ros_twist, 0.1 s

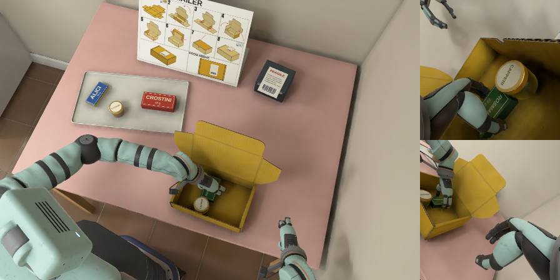R 427 -451 963, 15 7 -99, 90 40 16, 35, tips 13 16 104, 17 63 105, 3 63 105. L 486 -183 797, 14 2 -99, -15 99 0, 50, tips 13 -8 104, 18 -70 105, 3 -70 106. Base. Camera 186 -351 2080, 33 19 -93, 49 -87 0

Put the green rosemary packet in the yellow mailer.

right_twist: {linear: {x: 0.000, y: 0.000, z: 0.000}, angular: {x: 0.00, y: 0.00, z: 0.00}}
right_gripper: {position: 0.035}
right_thumb: {thumb_x: 0.000, thumb_y: 0.000, thumb_z: 0.000}
right_index: {index_x: 0.000, index_y: 0.000, index_z: 0.000}
right_middle: {middle_x: 0.000, middle_y: 0.000, middle_z: 0.000}
left_twist: {linear: {x: 0.000, y: 0.000, z: 0.000}, angular: {x: 0.00, y: 0.00, z: 0.00}}
left_gripper: {position: 0.053}
left_thumb: {thumb_x: 0.000, thumb_y: -0.017, thumb_z: 0.000}
left_index: {index_x: 0.000, index_y: 0.000, index_z: 0.000}
left_middle: {middle_x: 0.000, middle_y: 0.000, middle_z: 0.000}
cmd_vel: {linear: {x: 0.000, y: 0.000}, angular: {z: 0.00}}
